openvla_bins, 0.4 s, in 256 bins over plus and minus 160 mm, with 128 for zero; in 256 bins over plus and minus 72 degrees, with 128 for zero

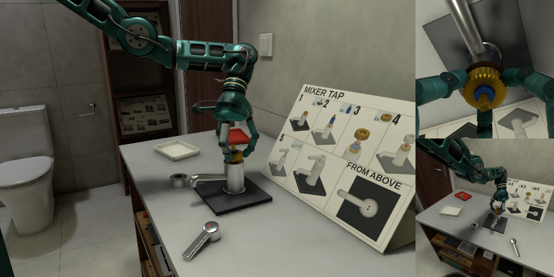R 67 37 802, 4 95 30, 47 -29 84, 42, tips 0 -29 152, 25 15 152, -25 15 152. Camera 1229, -4 -95 -31

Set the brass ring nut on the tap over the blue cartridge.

128 128 128 126 76 111 83 128 123 129 134 132 129 123 131 129
